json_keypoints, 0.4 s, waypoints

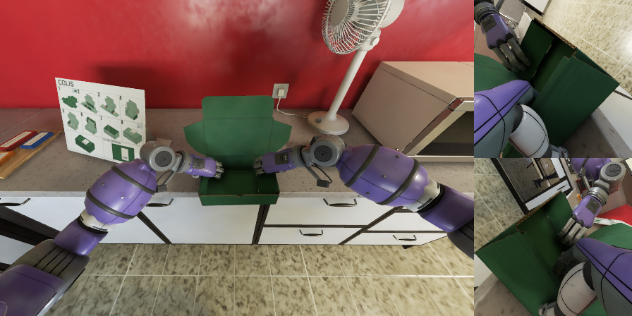R 494 -110 940, 46 6 -88, -4 100 5, 37, tips 15 21 125, 22 73 125, 4 72 125, -12 72 121. L 495 109 911, 43 4 -90, -5 100 2, 42, tips 15 -18 125, 21 -75 125, 4 -75 125, -13 -76 121. Base. Head 0 46. Camera 131 0 1386, 69 0 -72, 0 -100 0
{"right": {"points": [438.0, -117.5, 1046.2, 494.9, -138.5, 938.9, 492.5, -82.0, 941.5], "thumb": [14.7, 20.9, 124.6], "index": [21.5, 72.7, 125.4], "middle": [4.1, 72.3, 125.3], "ring": [-12.1, 72.2, 121.4]}, "left": {"points": [443.5, 104.1, 1018.9, 493.8, 139.3, 911.3, 496.7, 77.7, 910.2], "thumb": [14.6, -18.4, 124.7], "index": [20.8, -75.3, 125.5], "middle": [4.5, -74.9, 124.9], "ring": [-12.8, -75.7, 121.3]}, "base": [0.0, 0.0, 0.000], "head": [0.000, 0.805]}

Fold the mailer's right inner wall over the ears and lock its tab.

{"right": {"points": [438.7, -116.4, 1022.1, 495.4, -138.4, 915.3, 493.5, -84.8, 916.6], "thumb": [14.7, 22.8, 124.6], "index": [21.9, 71.1, 125.1], "middle": [4.1, 72.4, 125.3], "ring": [-12.1, 72.1, 121.4]}, "left": {"points": [443.7, 101.3, 1005.9, 492.4, 142.7, 898.8, 495.4, 74.5, 895.6], "thumb": [14.6, -17.9, 124.1], "index": [25.1, -89.0, 126.5], "ring": [-12.7, -75.3, 121.5]}, "base": [0.1, -0.1, 0.000]}
